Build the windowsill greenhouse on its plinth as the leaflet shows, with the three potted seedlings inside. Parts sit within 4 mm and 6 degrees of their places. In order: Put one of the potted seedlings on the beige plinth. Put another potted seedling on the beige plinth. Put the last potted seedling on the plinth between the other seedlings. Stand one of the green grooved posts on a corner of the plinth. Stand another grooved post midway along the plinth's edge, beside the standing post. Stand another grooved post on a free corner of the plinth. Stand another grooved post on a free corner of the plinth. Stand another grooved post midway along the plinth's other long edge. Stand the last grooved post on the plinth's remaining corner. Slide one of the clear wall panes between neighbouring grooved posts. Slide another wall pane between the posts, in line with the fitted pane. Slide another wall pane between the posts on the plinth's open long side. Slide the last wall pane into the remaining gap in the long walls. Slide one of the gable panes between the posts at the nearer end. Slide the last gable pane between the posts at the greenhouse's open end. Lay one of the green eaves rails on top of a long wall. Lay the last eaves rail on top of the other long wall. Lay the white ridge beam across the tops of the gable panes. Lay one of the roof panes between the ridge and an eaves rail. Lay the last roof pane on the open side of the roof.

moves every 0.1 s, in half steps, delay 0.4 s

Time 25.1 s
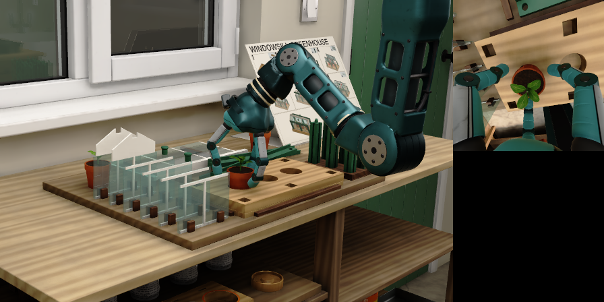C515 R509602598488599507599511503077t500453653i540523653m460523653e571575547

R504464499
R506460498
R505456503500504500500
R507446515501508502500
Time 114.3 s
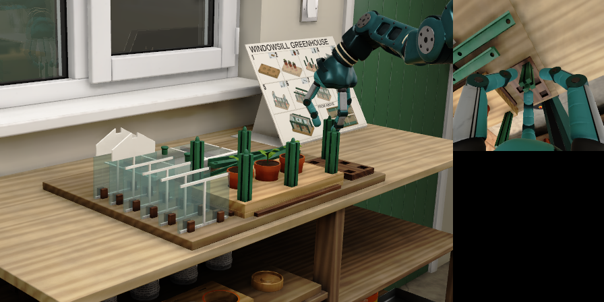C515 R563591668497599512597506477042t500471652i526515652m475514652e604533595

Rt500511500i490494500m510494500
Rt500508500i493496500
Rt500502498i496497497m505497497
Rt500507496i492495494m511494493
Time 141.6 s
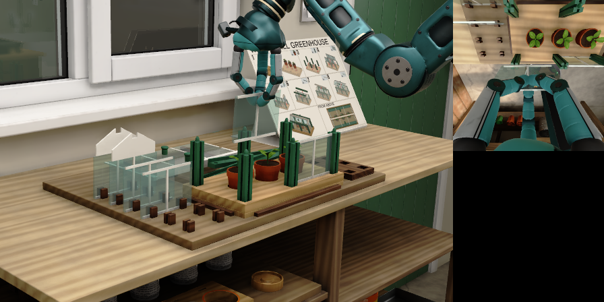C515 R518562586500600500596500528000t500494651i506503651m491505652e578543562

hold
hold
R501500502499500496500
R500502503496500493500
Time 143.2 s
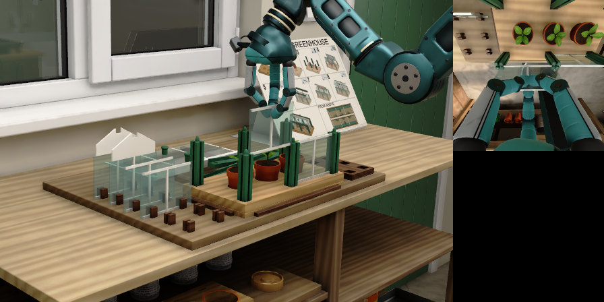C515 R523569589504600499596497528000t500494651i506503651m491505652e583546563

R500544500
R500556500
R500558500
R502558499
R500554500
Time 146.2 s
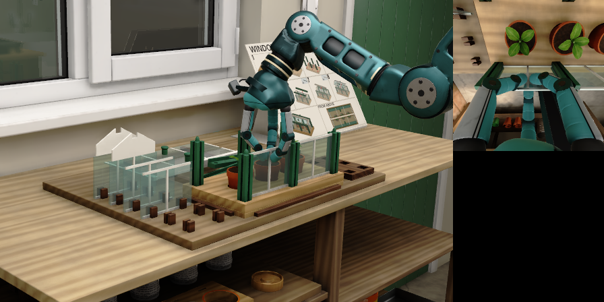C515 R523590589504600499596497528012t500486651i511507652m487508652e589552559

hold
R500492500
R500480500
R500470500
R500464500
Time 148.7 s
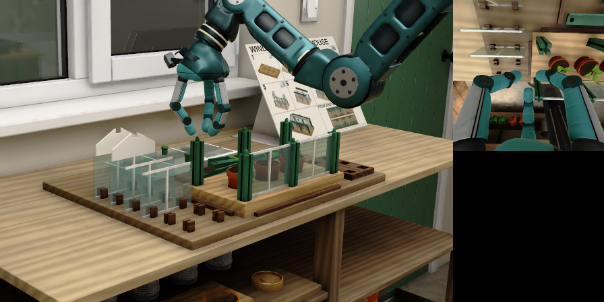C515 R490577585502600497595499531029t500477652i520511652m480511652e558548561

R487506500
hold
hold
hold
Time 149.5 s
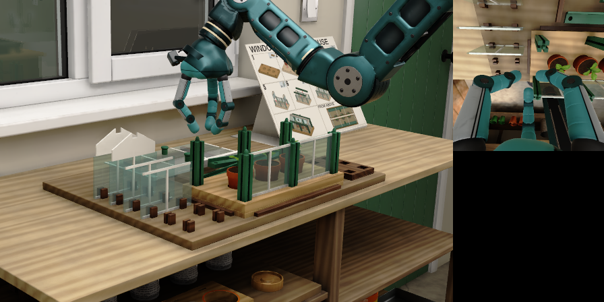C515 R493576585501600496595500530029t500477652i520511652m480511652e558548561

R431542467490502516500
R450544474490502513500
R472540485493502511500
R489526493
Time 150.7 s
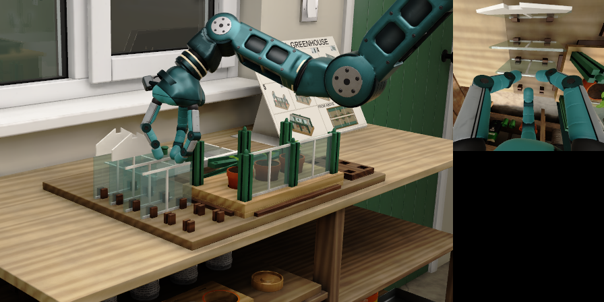C515 R476589577488599488595515528029t500477652i520511652m481511652e556547558

R497518497
R500510497
hold
hold
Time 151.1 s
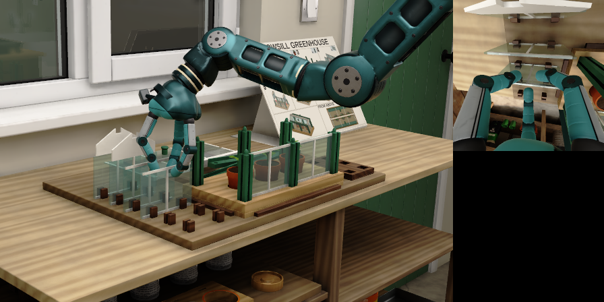C515 R474596576488598487595515528029t500477652i520511652m481511652e556547558

hold
Rt500505500i497498500m504498500
hold
Ri497498500
Rt500505500i496498500m504498500
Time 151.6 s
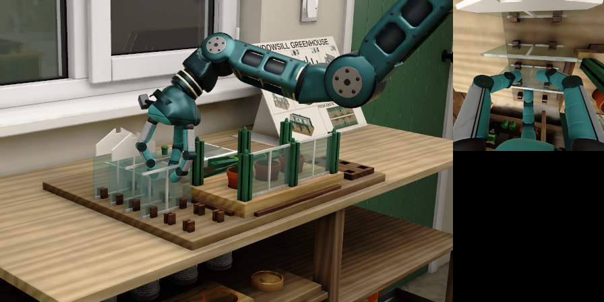C515 R474597576488598487595515528029t500477652i520511652m481511652e556548557

Rm504498500
Rt500505500i496498500m504498500
Rt500505500i496498500m504498500
Rt500505500i496498500m504498500
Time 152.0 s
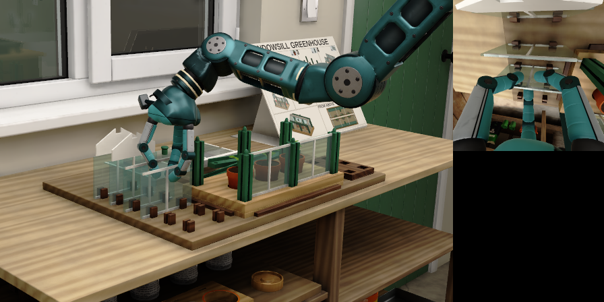C515 R474597576488598487595515528019t500483652i516509652m484509652e556548557

Rt500505500i496498500m504498500
Rt500505500i496498500m504497500
Rt500499500i496498500m500500499
Ri496498500m500500499
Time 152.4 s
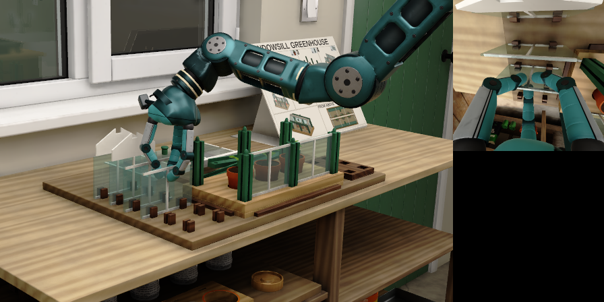C515 R474597576488598487595515528010t500488652i513507652m488507652e556548557

Ri496497500
Ri495497500
Rt500509496i491495494m510494494
R500500500t500516491i482490486m520489487
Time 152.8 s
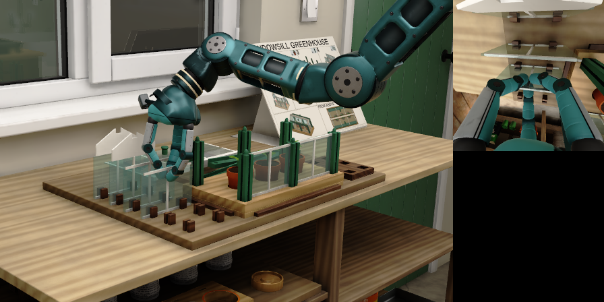C515 R474597576488598487595515528006t500490653i509505653m489507653e556548557

Rt500521487i476486478m527485480
Ri476486480
Ri477487481m525486482
hold
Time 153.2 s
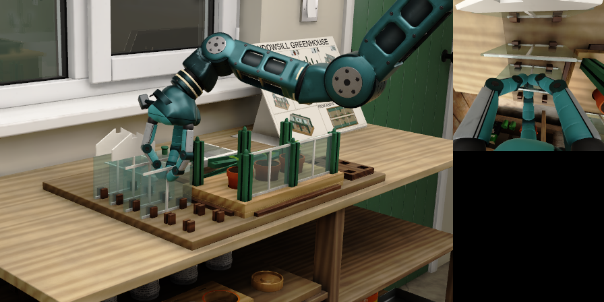C515 R474597576488598487595515528002t500492652i506503652m489506652e556548557

hold
R500482500
R500466500
R504454505
R509446511
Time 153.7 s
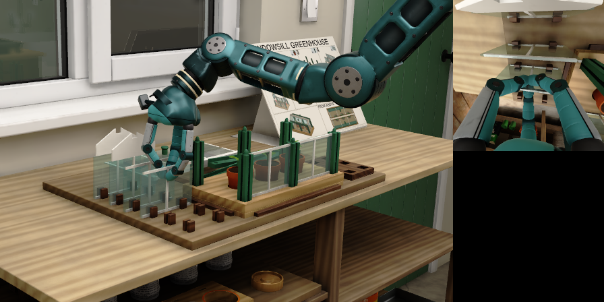C515 R474597576488598487595515528000t500493651i505503651m491505651e556548557

R526436528500498497500
R544432544
R559438558500496497500
R567450564499496496500
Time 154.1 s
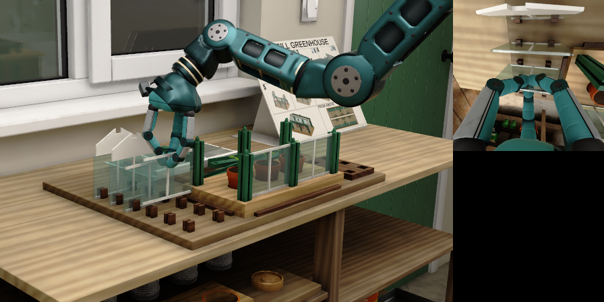C515 R475589577488598487595516528000t500493651i505503651m491505651e556547558

R570462569499496496500
R570470572500496497500
R572474573500496497500
R570478574
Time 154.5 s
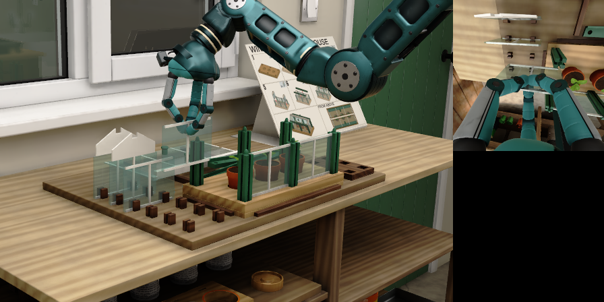C515 R487575588490599487594514530000t500493651i505503651m491505651e558546565

R568480579
R565480581500502500500
R562482584
R559484583501504502500
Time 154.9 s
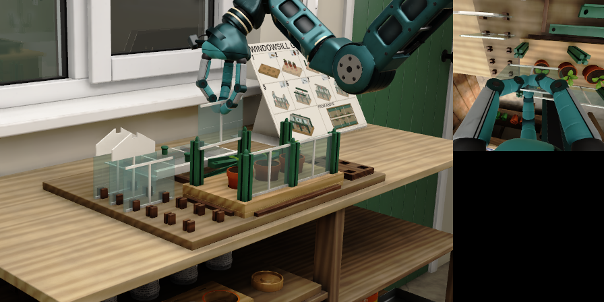C515 R500569602491599487594513532000t500493651i505503651m491505651e562544572

R555486584500506503500
R547490581500506503500
R534502563
R521514540501502502500
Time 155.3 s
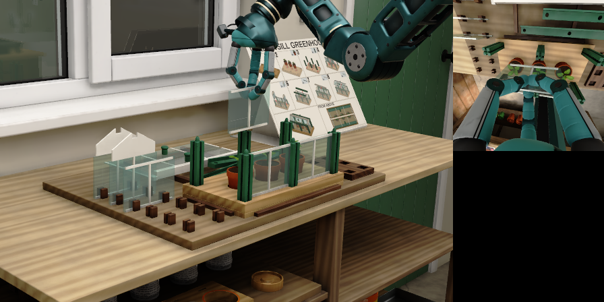C515 R514565620491599487594513531000t500493651i505503651m491505651e568541582

R508512519
hold
hold
hold
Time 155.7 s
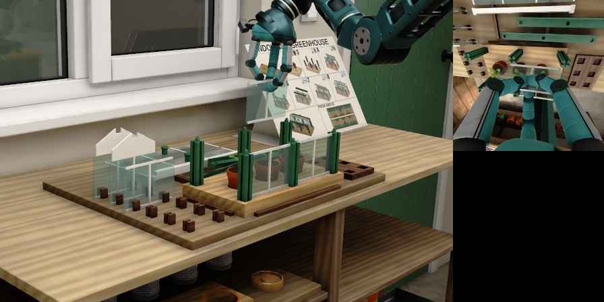C515 R523565636488598487595515528000t500493651i505503651m491505651e573534592

hold
hold
R498502501499500498500
R497504500497498497500
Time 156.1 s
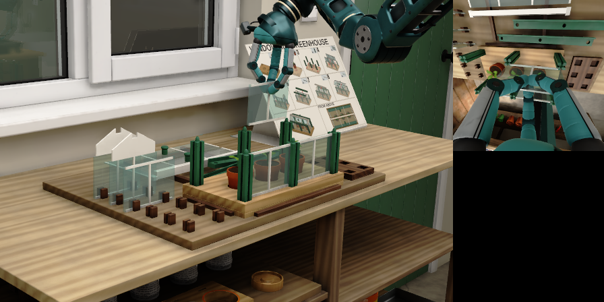C515 R524566637488598487595515527000t500493651i505503651m491505651e574534593

R497506500
R498508501
R500508500
R500508500
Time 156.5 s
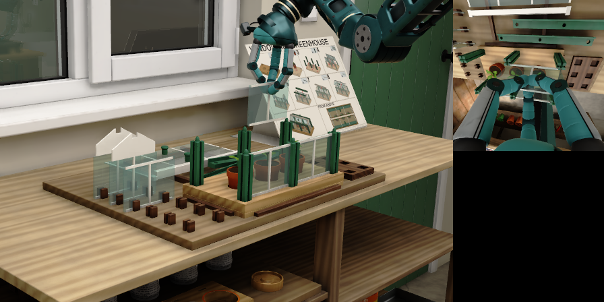C515 R524566637489598487595515527000t500493651i505503651m491505651e574534593

R500508500
R500506500
R500506497
R500506497
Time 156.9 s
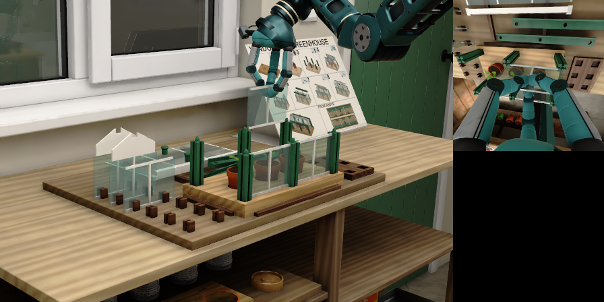C515 R523568637489598486595514528000t500493651i505503651m491505651e573533593

R500504500
hold
hold
hold
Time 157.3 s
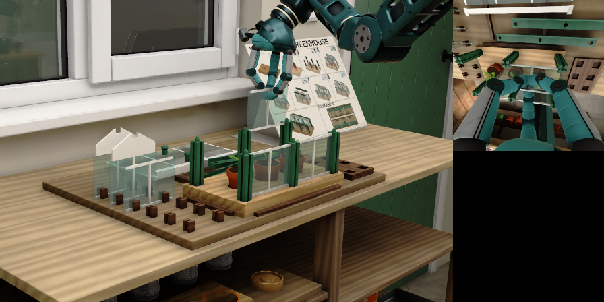C515 R523569637489598486595514528000t500493651i505503651m491505651e573533593

R500522500
R502544499
R502556499
R500556500
R500558500
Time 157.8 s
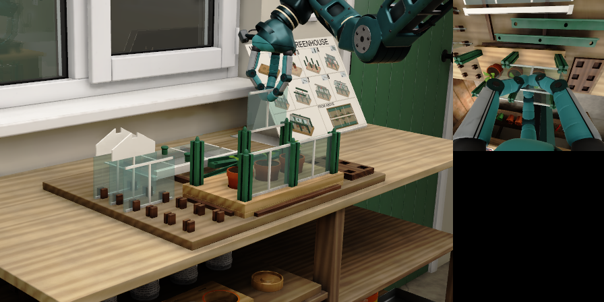C515 R523570637489598486595514528000t500493651i505503651m491505651e573534593

R500556500
R500542500
R500526500
R500512500
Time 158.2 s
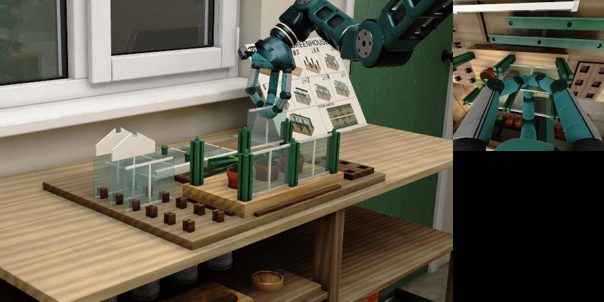C515 R524581637489598486595514528000t500493651i505503651m491505651e574536591

hold
hold
Rt500515491i480488484m522487485
Rt500503496i493496493m510494493
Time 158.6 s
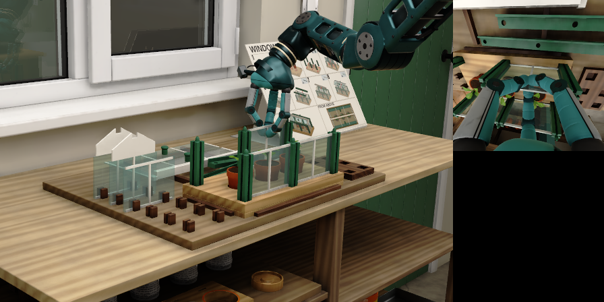C515 R523590637489598486595514528000t500493651i505503651m491505651e574537591

Rt500490501i508505500m495503500
Rt500485502i514508501m490506501
Rt500485503i515509503m489506502
Ri511506502
Rt500498500i504502501m497502501
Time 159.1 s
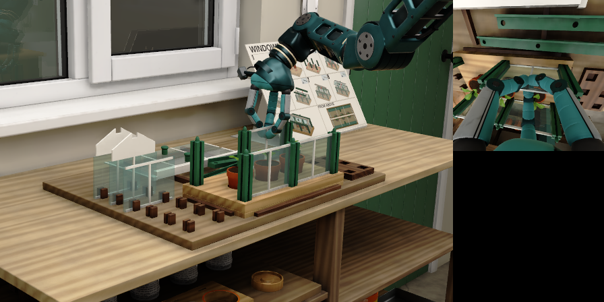C515 R523590637489598486595514528000t500493651i506503651m491505651e574537591

hold
R500492500i499499500m501500500
R503476503
R501460502
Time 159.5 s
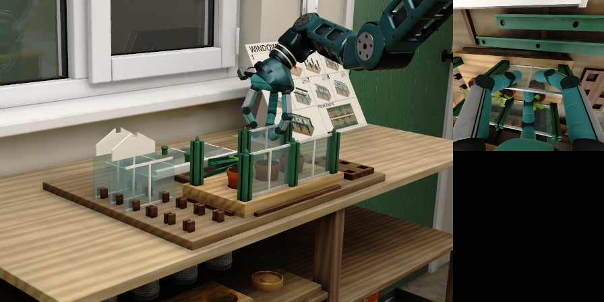C515 R524591637489598486595514528028t500477653i519511653m481511653e575537591

R497452500
R479450484502500499500
R453454459503500497500
R433466439503500495500
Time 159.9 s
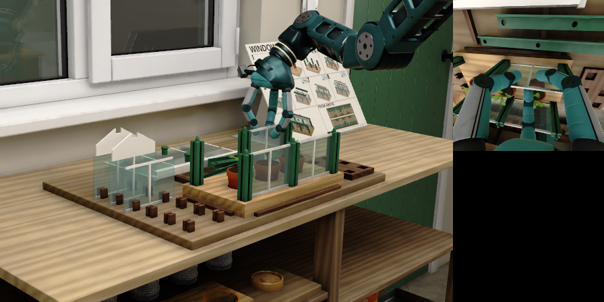C515 R524588637489598486595514528029t500478652i520511653m480511653e575537591

R424478431503500495500
R421488428505500496500
R421494428506500498500
R421498430505500496500
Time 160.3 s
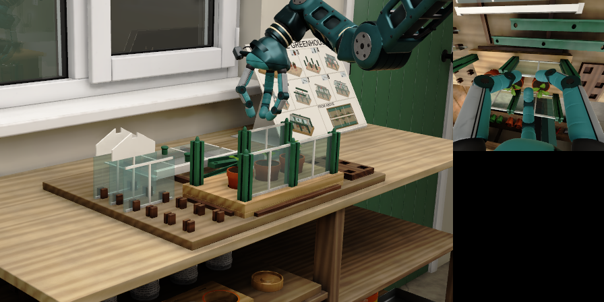C515 R517577632490599488595513528028t500478652i519511653m480511653e570538587

R423502429505500496500
R421504428505500496500
R421508428506500498500
R423512429506502498500
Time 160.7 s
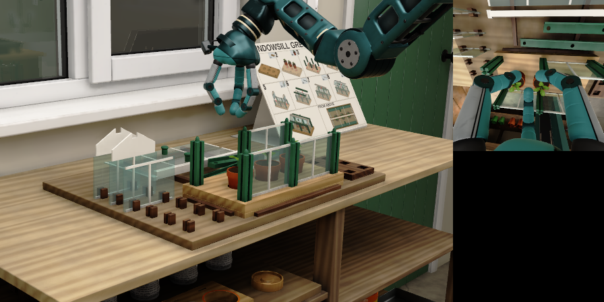C515 R502575618493599491595509529028t500478652i519511653m480511653e563539580

R423516429505502496500
R426524434505500496500
R433536439506500498500
R447544453
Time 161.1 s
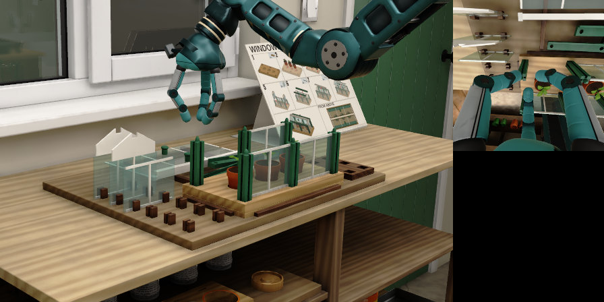C515 R485576603497600495596505529028t500478652i519511653m480511653e553538572

R468544472503500500500
R488532489
hold
hold
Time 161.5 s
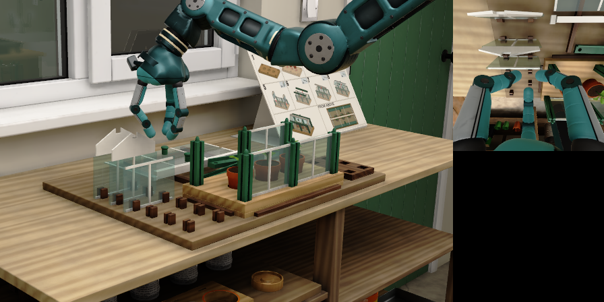C515 R468583587500600499596500528028t500478652i519511653m480511653e542534562

R500500500
hold
hold
R500500500
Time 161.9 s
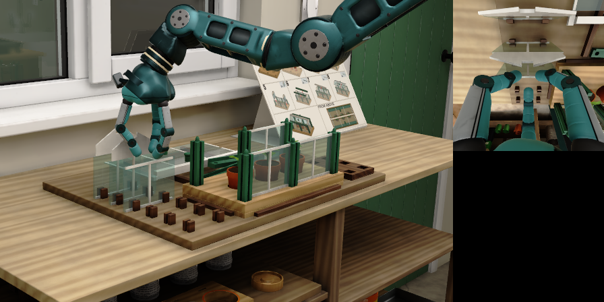C515 R465588585500600500596500528028t500478652i519511653m480511653e542533561

R501504502
R500520500
R499538498
R499540498
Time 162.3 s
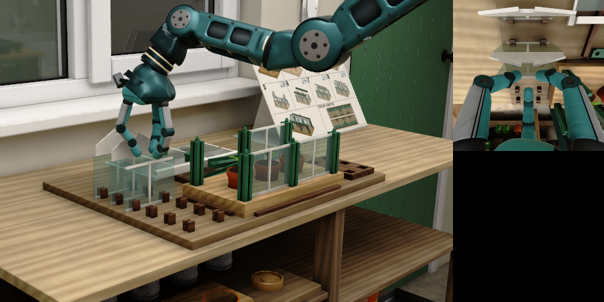C515 R465588585500600500596500528028t500478652i519511653m480511653e541533561

R499532498
R500518500
hold
hold
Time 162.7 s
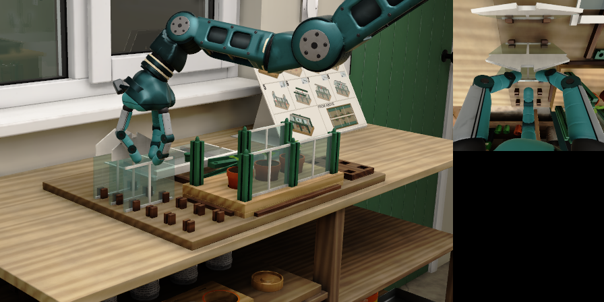C515 R465592585500600500596500528028t500478652i519511653m480511653e541533561

hold
Rt500505500i495497500m505497500
hold
Rt500505500m505497500
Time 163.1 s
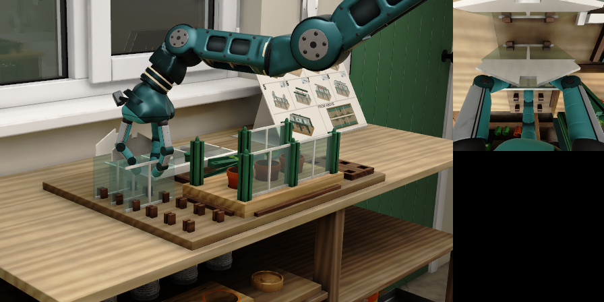C515 R465597585500600500596500528028t500478652i519511653m480511653e541533561

Rt500505500i495497500m505497500
Rt500505500i495497500m505497500
Rt500505500i495497500m505497500
Rt500505500i495497499m506497499
Rt500505500i495497499m506497499
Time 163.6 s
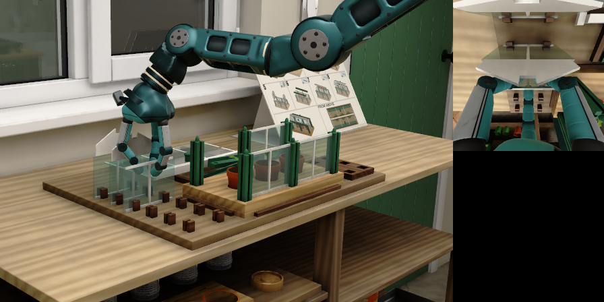C515 R465597585500600500596500528018t500483652i515509653m485509653e541533561

Rt500501500i495497500m501499499
Rt500504498i494496497m507496496
Rt500512493i485491489m517490489
Rt500519488i477487480m526485480
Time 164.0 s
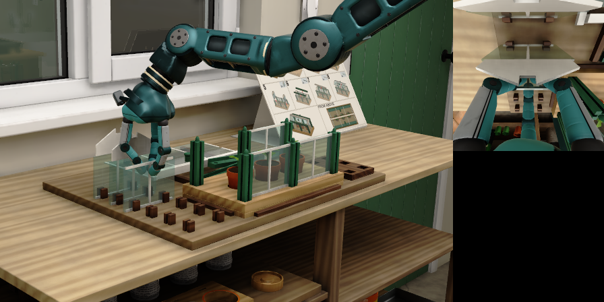C515 R465597585500600500596500528007t500488653i510506653m490506653e541533561

Rt500519488i476486480m527484479
Rm527484479
Ri477487482
hold
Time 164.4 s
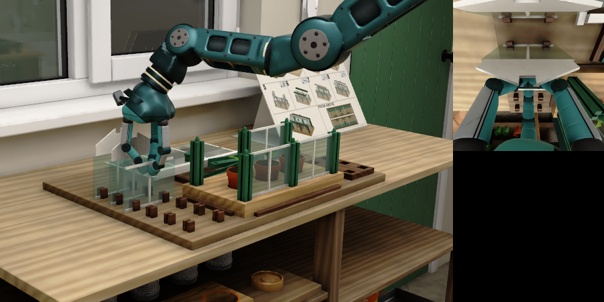C515 R465597585500600500596500528002t500491652i507504652m490506653e541533561

hold
R500484500
R501466502
R508458509499502498500
R517454520
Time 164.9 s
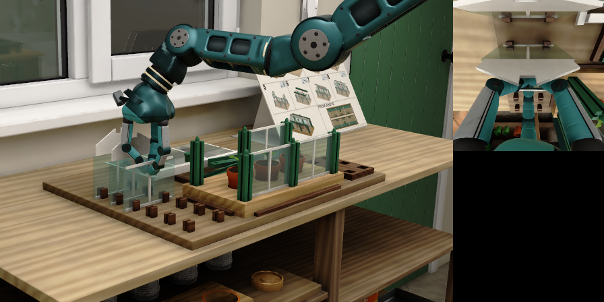C515 R465597584500600500596500528000t500493651i506503651m491505652e541533561

R532448538
R547448557
R555444566497500500500
R558444566
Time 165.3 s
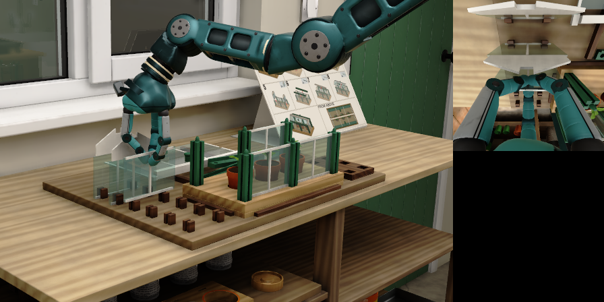C515 R466590586500600499596500527000t500493651i506503651m491505652e542534562

R563444562
R568446553502498499500
R573450543
R575460534
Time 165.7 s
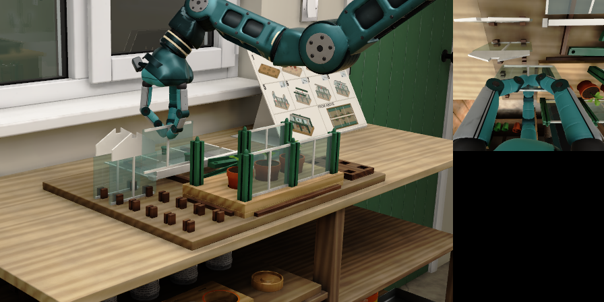C515 R474580596500600499596500527000t500493651i506503651m491505652e546535567

R563480523
R544496513502500499500
R522502505
R506502501
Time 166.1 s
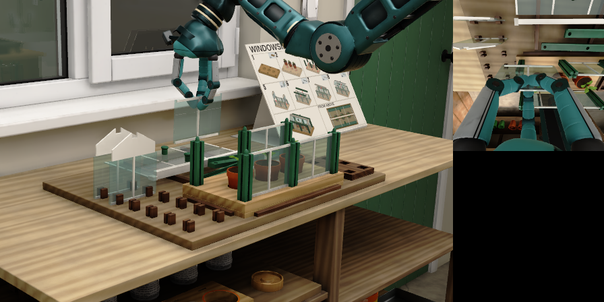C515 R489568608500600499596500528000t500493651i506503651m491505652e553536574

hold
hold
R498502501496498498500
R498504501493498495500
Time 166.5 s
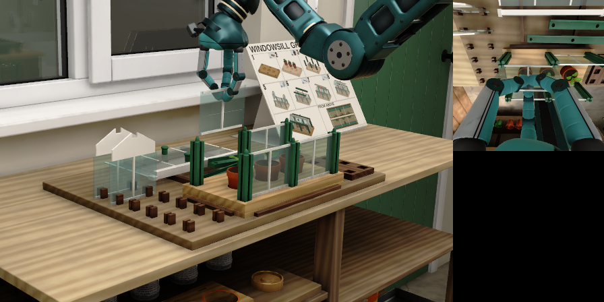C515 R499565612500600500596500528000t500493651i506503651m491505652e558539576

R498506501
R500508500
R500508500
R500508500
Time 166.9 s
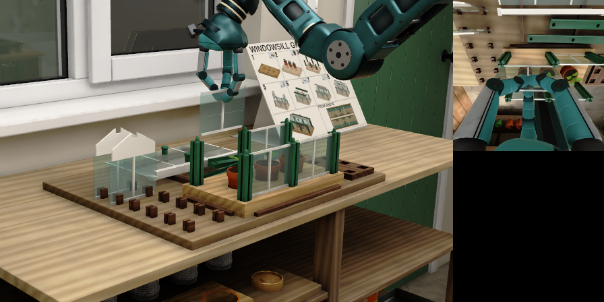C515 R499566612501600499596500529000t500493651i506503651m491505652e557539576

R500506500
R502506499
R500506500
R500508500
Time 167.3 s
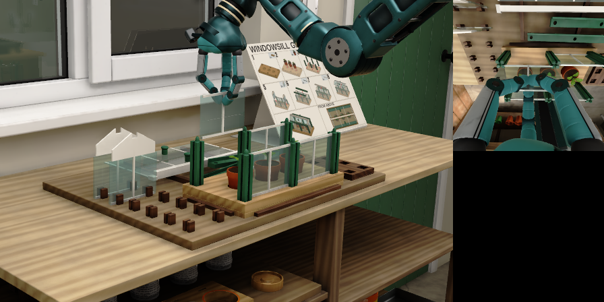C515 R499568612503600497596498529000t500493651i506503651m491505652e557538577

hold
hold
hold
hold
